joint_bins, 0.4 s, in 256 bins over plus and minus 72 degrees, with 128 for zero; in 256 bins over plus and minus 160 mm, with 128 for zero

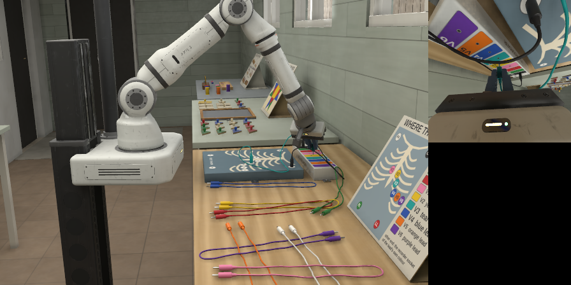R joints -9 45 107 88 36 -137, 629 220 894, 27 63 -73, -92 40 1, 10. Torso joints 542. Base. Camera 410 -1461 1312, -8 97 -23, 100 7 -3

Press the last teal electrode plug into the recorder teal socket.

128 131 127 131 128 125 1 128 128 128 128
